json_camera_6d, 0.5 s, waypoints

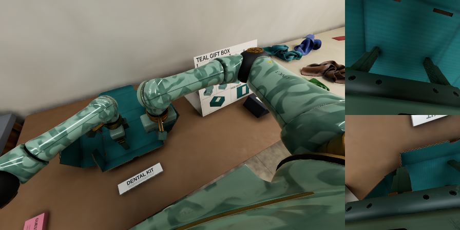R -46 73 484, 0 61 79, -90 34 -26, 0. L -227 105 567, 1 61 79, -44 -71 56, 100. Base. Head -25 52. Camera 526, 0 -62 -79
{"right": {"position": [-0.046, 0.073, 0.484], "rotation": [0.433, 0.712, -0.553, -0.901, 0.344, -0.264], "gripper": 0.000}, "left": {"position": [-0.227, 0.105, 0.567], "rotation": [-0.900, 0.347, -0.262, -0.435, -0.709, 0.556], "gripper": 0.100}, "base": [0.000, 0.000, 0.000], "head": [-0.435, 0.908]}

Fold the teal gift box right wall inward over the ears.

{"right": {"position": [-0.066, 0.041, 0.515], "rotation": [0.419, 0.715, -0.559, -0.908, 0.338, -0.248], "gripper": 0.000}, "left": {"position": [-0.228, 0.113, 0.577], "rotation": [-0.897, 0.356, -0.261, -0.441, -0.700, 0.561], "gripper": 0.100}, "base": [0.000, 0.000, 0.000], "head": [-0.433, 0.908]}
